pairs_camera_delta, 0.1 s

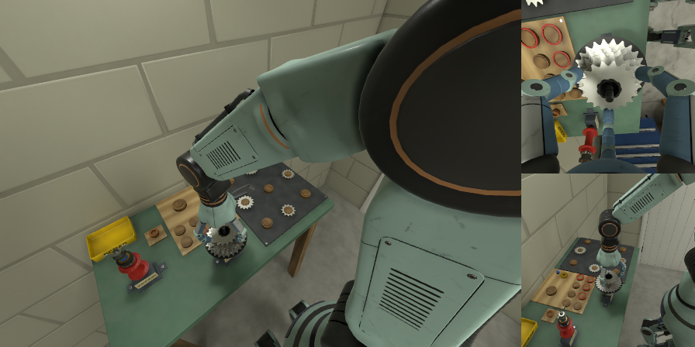R -101 155 550, 1 69 73, 3 73 -69, 77, tips 0 -45 148, 41 24 147, -40 24 147. Base. Camera 645, 0 -70 -71

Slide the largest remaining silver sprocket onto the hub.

position x=+0 y=+3 z=+2 rotation rx=-0.1 ry=+0.0 rz=+0.0 grip=-15 thumb thumb_x=+0 thumb_y=+4 thumb_z=+0 index index_x=-5 index_y=-3 index_z=+0 middle middle_x=+4 middle_y=-3 middle_z=+0
